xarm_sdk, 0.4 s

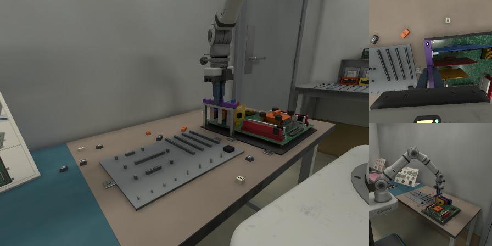R 605 -204 120, 0 0 -100, 11 -99 0, 14. Base. Camera 83 274 268, 81 -50 -32, -54 -84 -3
arm.set_servo_cartesian([604.9, -203.8, 120.3, 179.8, -0.1, 6.4])
arm.set_gripper_position(105)
base.move(0.0, 0.0, 0.0)

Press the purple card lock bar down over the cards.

arm.set_servo_cartesian([604.6, -203.5, 96.4, 179.9, 0.3, 6.4])
arm.set_gripper_position(0)
base.move(0.2, 0.0, 0.0)
